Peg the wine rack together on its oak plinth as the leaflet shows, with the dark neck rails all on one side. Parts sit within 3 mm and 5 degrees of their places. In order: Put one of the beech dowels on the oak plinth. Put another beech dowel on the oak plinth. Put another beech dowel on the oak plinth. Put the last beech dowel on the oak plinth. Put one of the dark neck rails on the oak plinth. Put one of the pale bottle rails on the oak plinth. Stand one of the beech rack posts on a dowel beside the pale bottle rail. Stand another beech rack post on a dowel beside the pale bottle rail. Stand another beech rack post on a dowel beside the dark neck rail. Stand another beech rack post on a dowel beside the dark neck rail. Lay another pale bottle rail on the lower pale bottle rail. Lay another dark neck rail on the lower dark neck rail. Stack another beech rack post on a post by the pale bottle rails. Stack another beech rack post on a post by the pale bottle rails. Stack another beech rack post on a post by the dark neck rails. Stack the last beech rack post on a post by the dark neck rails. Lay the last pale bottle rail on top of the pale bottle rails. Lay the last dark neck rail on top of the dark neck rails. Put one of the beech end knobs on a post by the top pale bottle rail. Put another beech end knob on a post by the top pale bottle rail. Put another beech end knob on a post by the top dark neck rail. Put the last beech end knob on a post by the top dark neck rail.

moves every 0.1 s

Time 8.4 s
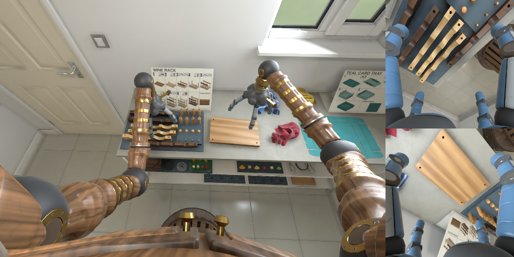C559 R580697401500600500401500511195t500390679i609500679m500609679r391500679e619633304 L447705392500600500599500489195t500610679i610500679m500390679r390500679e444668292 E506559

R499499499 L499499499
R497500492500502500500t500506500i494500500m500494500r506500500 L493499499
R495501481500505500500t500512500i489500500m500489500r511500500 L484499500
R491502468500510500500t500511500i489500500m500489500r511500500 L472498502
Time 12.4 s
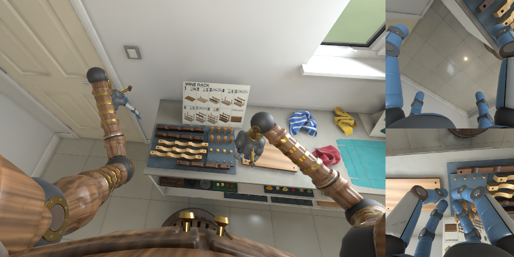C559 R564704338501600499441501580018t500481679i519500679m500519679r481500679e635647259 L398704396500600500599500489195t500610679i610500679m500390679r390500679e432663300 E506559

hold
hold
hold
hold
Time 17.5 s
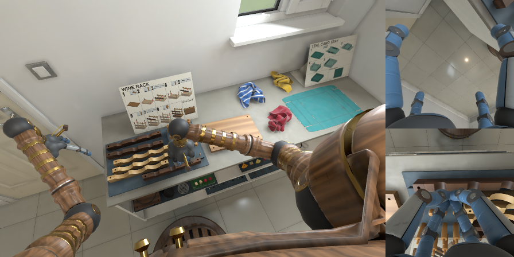C556 R485709343501600500411501546006t500487679i513500679m500513679r487500679e585653323 L340704341500600500595500530195t500610679i610500679m500390679r390500679e409663268 E482556

R464505484500499501500
R475503489
R488501495
hold
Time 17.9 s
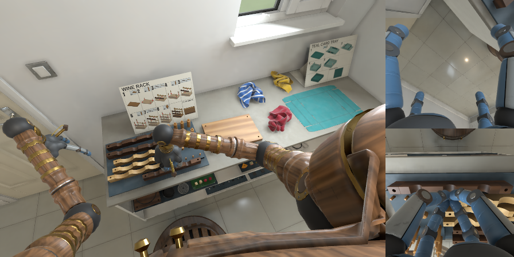C556 R473711338501600500411501545006t500487680i513500679m500513679r487500680e574655324 L340704341500600500595500530195t500610679i610500679m500390679r390500679e409663268 E482556

R502500499
hold
hold
hold
R500499500
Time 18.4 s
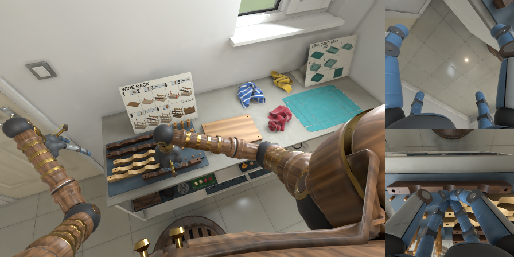C556 R473711338500600500411500545006t500487680i513500679m500513679r487500680e575655324 L340704341500600500595500530195t500610679i610500679m500390679r390500679e409663268 E482556

hold
hold
R501500500
hold
hold
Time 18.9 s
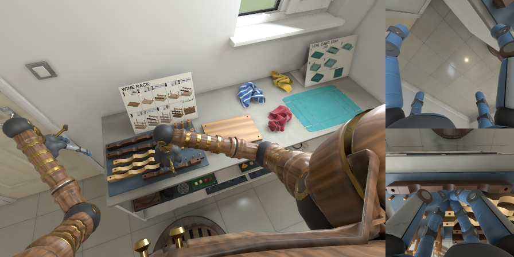C556 R472711338500600500411500545006t500487680i513500679m500513679r487500680e574655324 L340704341500600500595500530195t500610679i610500679m500390679r390500679e409663268 E482556

R502509498500499500500
R502519498501498500500
R502521499
R501517499
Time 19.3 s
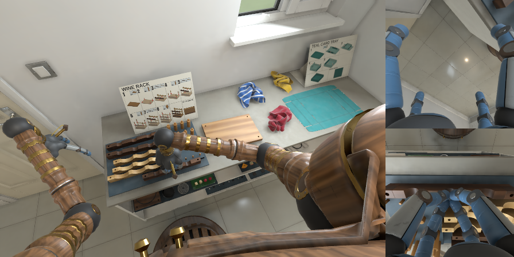C556 R473718338501600500410500544006t500487680i513500679m500513679r487500680e575656323 L340704341500600500595500530195t500610679i610500679m500390679r390500679e409663268 E482556

R497509498
R493504496i500501500
R488503491
R483503485
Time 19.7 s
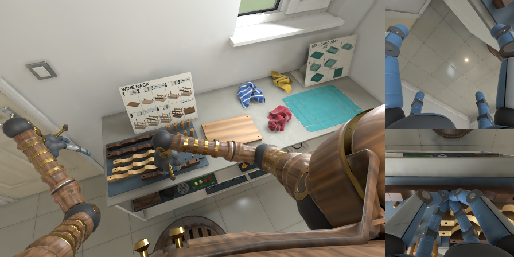C556 R469720337500600500410500544004t500487679i511499679m499511678r488499680e572657323 L340704341500600500595500530195t500610679i610500679m500390679r390500679e408663268 E482556

R480503482
R479503480
R483503483i501502500m502501500
R488502487t500498499i504502500m502504500r498501499
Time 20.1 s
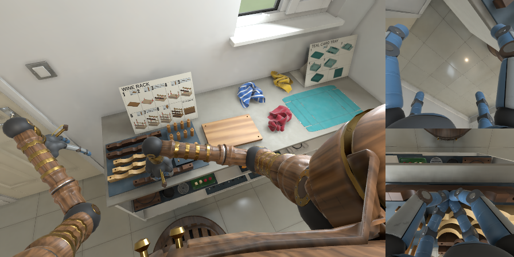C556 R461720330500600501410500544004t500487679i511499678m499511678r488499680e564659321 L340704341500600500595500530195t500610679i610500679m500390679r390500679e409663268 E482556

R494498493t500494500i509502501m502510501r494501500
R500491498t500494500i508501501m502511501r494500500
R510484505t500494500
R522481512t500498500m500502500e518493507
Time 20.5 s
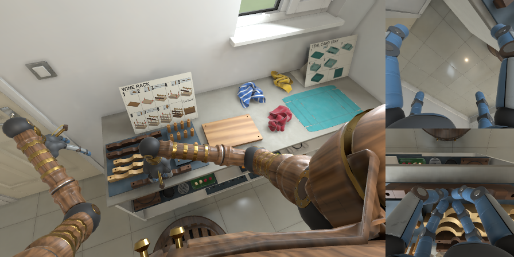C556 R461716329500600501410500544020t500482679i519500679m501521679r482500679e564659321 L340704341500600500595500530195t500610679i610500679m500390679r390500679e409663268 E482556

R534485519499501501500i500499500m499498500e530491506
R543492525499502500500i499500500e538491503
R547497528500502500500e540490501
R548500529500502499500
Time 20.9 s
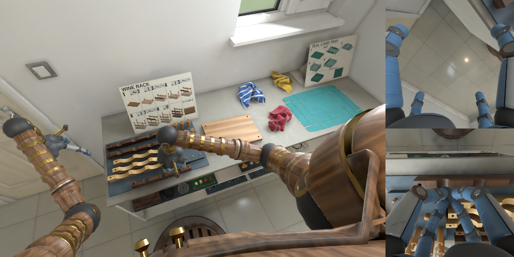C556 R478712340499600501411499546019t500481679i519500679m500519679r482500679e581655322 L340704341500600500595500530195t500610679i610500679m500390679r390500679e409663268 E482556

R548502528499502499500
R547503528499502499500
R547502528500502499500
R544502526
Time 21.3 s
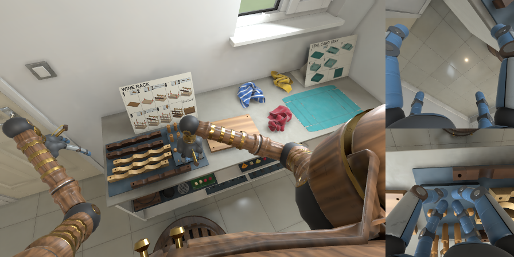C556 R499713352500600500412500548018t500481679i519500679m500519679r482500679e598650320 L340704341500600500595500530195t500610679i610500679m500390679r390500679e408663268 E482556

R535502520500501500500
R525501514500501500500
R513500507
hold
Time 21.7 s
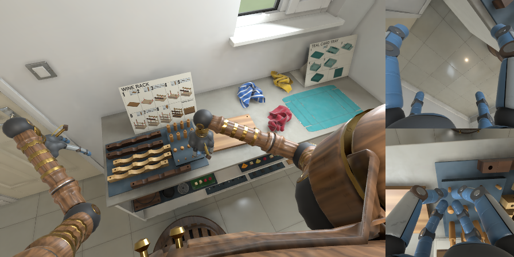C556 R510714359499600500413500549018t500481679i518500679m500519679r482500679e606646318 L340704341500600500595500530195t500610679i610500679m500390679r390500679e408663268 E482556

hold
hold
hold
R501509499
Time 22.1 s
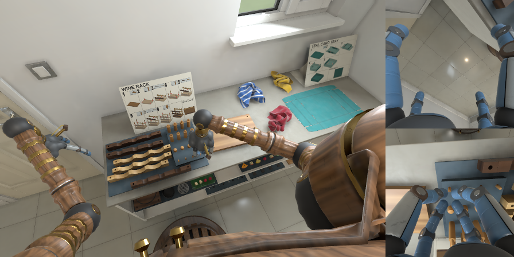C556 R510714359500600500413500549018t500481679i518500679m500519679r482500679e606646318 L340704341500600500595500530195t500610679i610500679m500390679r390500679e408663268 E482556

R501518499500501499500
R500520499
R500519499t500503500i497500500m500497500r503500500
R500512498t500505500i495500500m500495500r506500500
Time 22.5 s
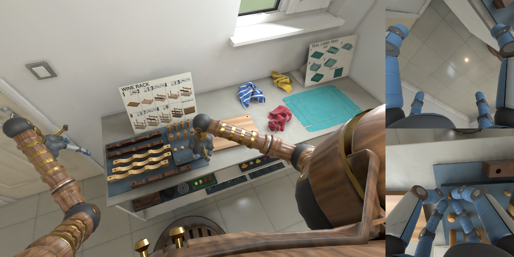C556 R510723359501600500413501550017t500481679i518500679m500519679r482500679e605648317 L340704341500600500595500530195t500610679i610500679m500390679r390500679e408663268 E482556

R501504498t500505500i494500500m500495500
R500500499t500505500i494500500m500495500r506500500
Rt500505500i494500500m500495500r506500500
Rt500505500m500494500r504500500
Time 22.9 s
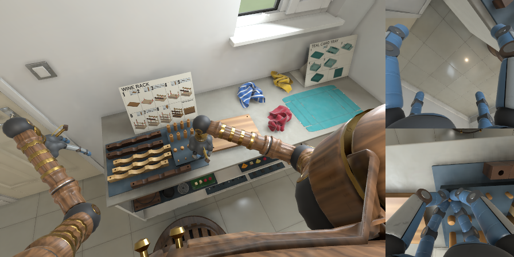C556 R510724359501600500413501550006t500487680i513500680m500513680r488500680e604648316 L340704341500600500595500530195t500610679i610500679m500390679r390500679e408663268 E482556

R501498499i499500498m500493499r501500498
R501488499t500506496i490500494m500491495r510500494
R502477500t500514491i478500486m500480486r523500486
R509476507t500521485i468500478m500470477r532500478
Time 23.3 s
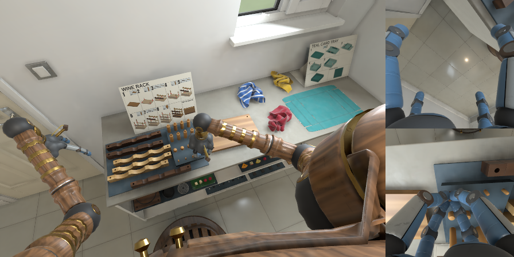C556 R510720359501600500413501550003t500489680i511500679m500511680r489500679e605647317 L340704341500600500595500530195t500610679i610500679m500390679r390500679e408663268 E482556

R518481515t500522485i467500477m500468476r533500476
R529488524m500469477
R537492531
R540495534e520482504
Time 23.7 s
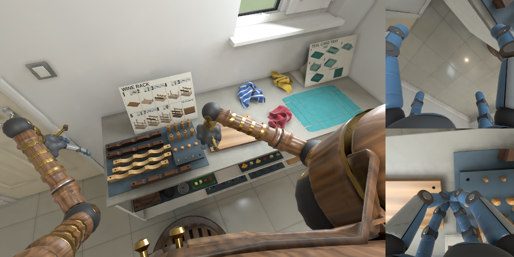C556 R522712370501600500413501550001t500490679i510500679m500511679r490500679e612642318 L340704341500600500595500530195t500610679i610500679m500390679r390500679e408663268 E482556

R540496534
R540497534
R540498534
R540500533
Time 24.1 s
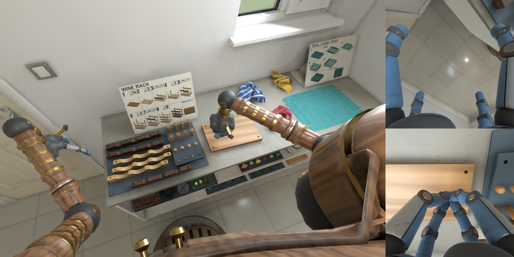C556 R540712386500600499413501550001t500490679i510500679m500511679r490500679e620635319 L340704341500600500595500530195t500610679i610500679m500390679r390500679e408663268 E482556

R540500533
R540500534e508486508
R540500534e507485510
R539500534e504487510
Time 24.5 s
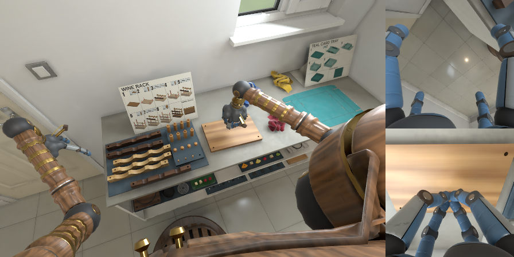C556 R558712401500600499413501550001t500490679i510500679m500511679r490500679e624629322 L340704341500600500595500530195t500610679i610500679m500390679r390500679e408663268 E482556

R539501533e501488511
R540501533e499488512
R540502533e497488514
R538503533e495489516
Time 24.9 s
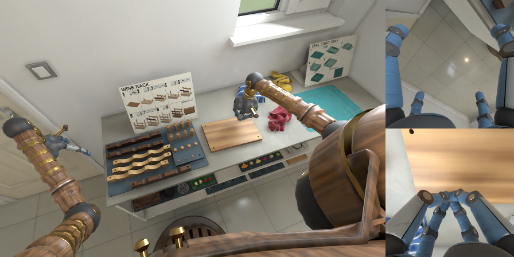C556 R576714417500600499413501550001t500490679i510500679m500511679r490500679e624623326 L340704341500600500595500530195t500610679i610500679m500390679r390500679e408663268 E482556

R535504531e492491517
R528505523e492493514
R519506515
R508503506
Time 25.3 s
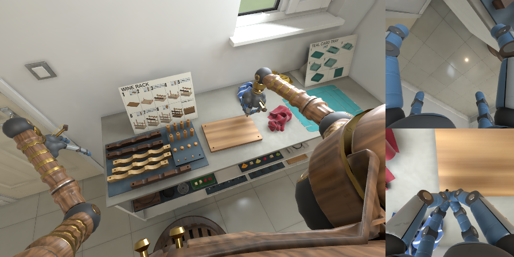C556 R588716427500600499413501550001t500490679i510500679m500511679r490500679e621620332 L340704341500600500595500530195t500610679i610500679m500390679r390500679e408663267 E482556

hold
hold
R500499498
hold
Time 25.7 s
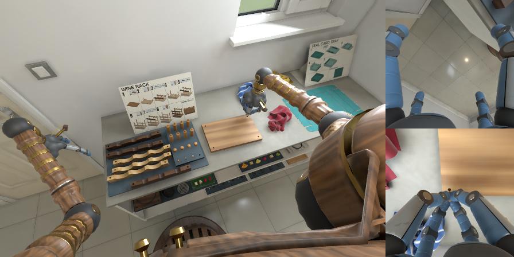C556 R589716429501600500413501550001t500490679i510500679m500511679r490500679e621620332 L340704341500600500595500530195t500610679i610500679m500390679r390500679e408663268 E482556

R499502499
R499504499i468499478m501468476
R500504498
R500504498
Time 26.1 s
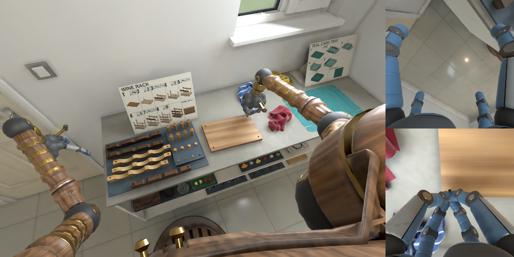C556 R590718429501600500413501550001t500490679i510500679m500511679r490500679e620621332 L340704341500600500595500530195t500610679i610500679m500390679r390500679e408663267 E482556

R500504498
R499504499
R499503499
R499503499
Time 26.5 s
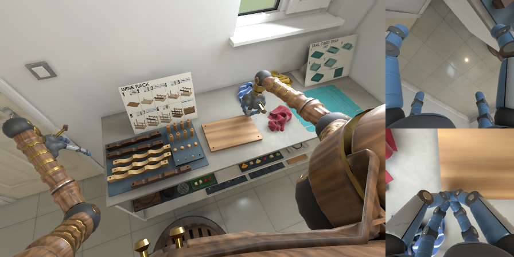C556 R590720429501600500413501550001t500490679i510500679m500511679r490500679e619622332 L340704341500600500595500530195t500610679i610500679m500390679r390500679e408663268 E482556

R500503499
R500503499
R499503498
R499504498
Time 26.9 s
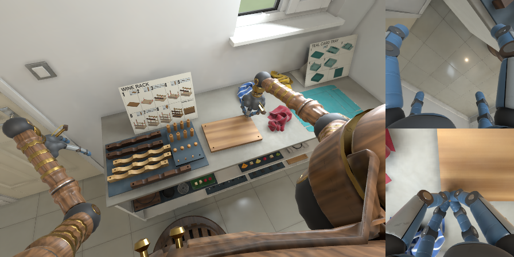C556 R590723429501600500413501550001t500490679i510500679m500511679r490500679e619623332 L340704341500600500595500530195t500610679i610500679m500390679r390500679e408663267 E482556

R500504499
R500503499
hold
hold
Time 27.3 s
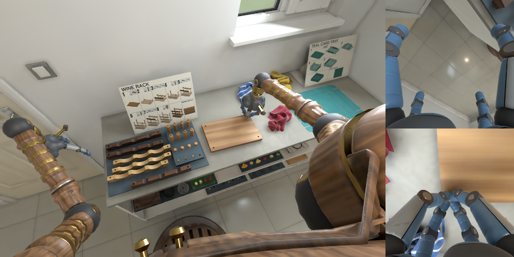C556 R590724429501600500413501550001t500490679i510500679m500511679r490500679e618623333 L340704341500600500595500530195t500610679i610500679m500390679r390500679e408663268 E482556

Rt500520486i470499478m500470477r531500478
R499501499t500510494i485499491m500484490r516500491
Rt500499500i499500500m500500501r501500500
Ri501500500m500501500r499500500
Rt500499500i501500500m500502500r499500500
Rt500499499i501500499m500502499r498500499
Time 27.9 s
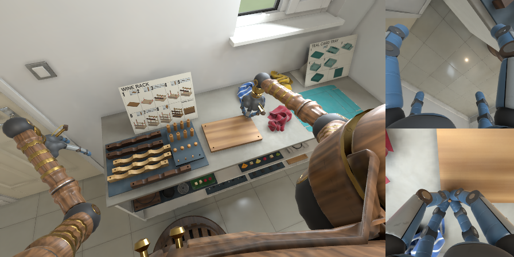C556 R590724429501600500413501550005t500488679i512500680m500513680r488500680e618623333 L340704341500600500595500530195t500610679i610500679m500390679r390500679e408663268 E482556

Rt500497499i503500499m500503499r497500499
Rt500493499i508500499m500507499r492500499
R499497498t500494500i508500499m500505500r492500499
R499489498i505500500r496500500
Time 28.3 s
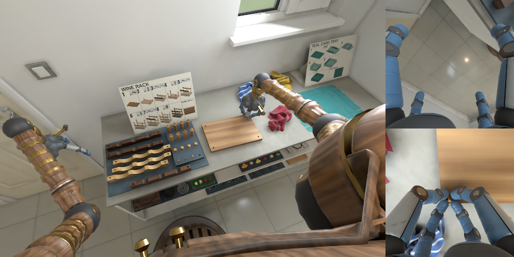C556 R590724429501600500413501550014t500483678i517500678m500517678r483500678e618623332 L340704341500600500595500530195t500610679i610500679m500390679r390500679e408663267 E482556

R498482498t500500501i501500501
R491480492
R482482484e507497495
R472487475e507501492
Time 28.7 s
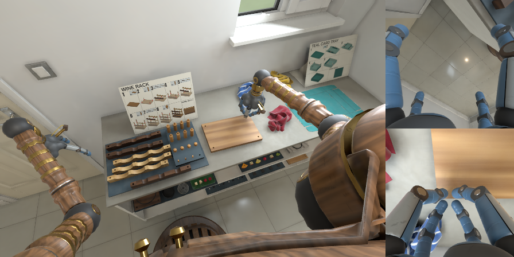C556 R586717425501600500413501550017t500481679i520500679m500519679r481500679e622622330 L340704341500600500595500530195t500610679i610500679m500390679r390500679e408663267 E482556

R463490470e504506490
R459494467e500510490
R459495467e497511492
R458497466e495512493
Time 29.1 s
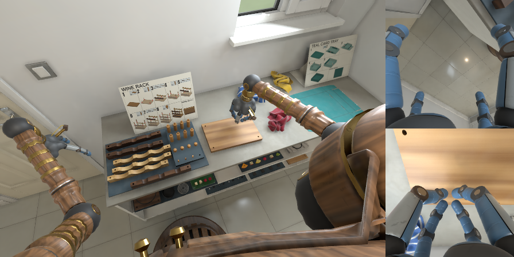C556 R571714413501600501413500550017t500482679i519500679m500519679r481500679e624626324 L340704341500600500595500530195t500610679i610500679m500390679r390500679e408663268 E482556

R459498466e494512495
R459499466e492512496
R459499466499500501500e490512497
R459500466e489512498
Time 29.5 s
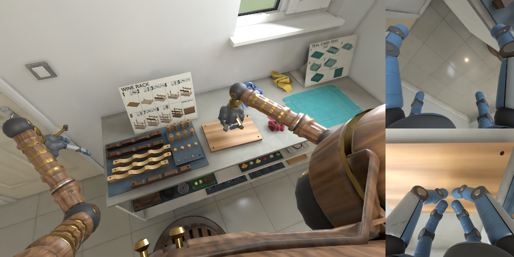C556 R553713399501600501413500550017t500482679i519500679m500519679r481500679e621631321 L340704341500600500595500530195t500610679i610500679m500390679r390500679e408663268 E482556

R459500466e487513500
R459500466e485513501
R459500466
R460500467
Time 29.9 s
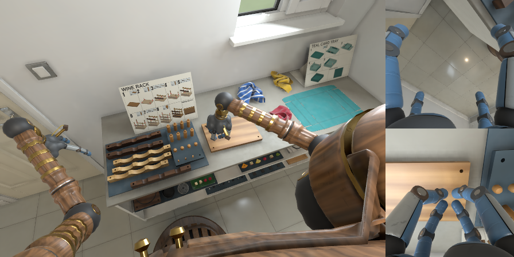C556 R534714384500600500414500550017t500482679i519500679m500519679r481500679e616637320 L340704341500600500595500530195t500610679i610500679m500390679r390500679e408663268 E482556

R459500467
R459500466
R460500466
R461500467
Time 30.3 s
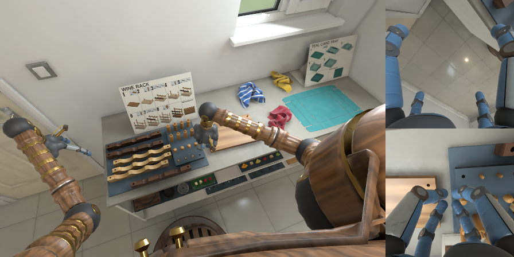C556 R514714367500600500414500550017t500482679i519500679m500519679r481500679e607644320 L340704341500600500595500530195t500610679i610500679m500390679r390500679e408663268 E482556

R463501468
R470500475e480509505
R480500483
R490500491
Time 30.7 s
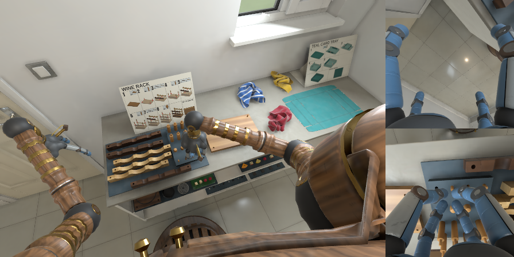C556 R501714357501600500414500550017t500482679i519500679m500519679r481500679e599648322 L340704341500600500595500530195t500610679i610500679m500390679r390500679e409663268 E482556

hold
hold
hold
R502508500
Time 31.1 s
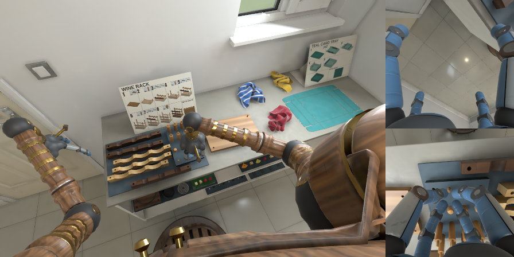C556 R500714356500600500413500550017t500482679i519500679m500519679r481500679e598649321 L340704341500600500595500530195t500610679i610500679m500390679r390500679e408663268 E482556

R502517500
R502521499
R501519499t500503500i496500500m500497500r502500500
R501511499t500506500i494500500m500495500r504500500
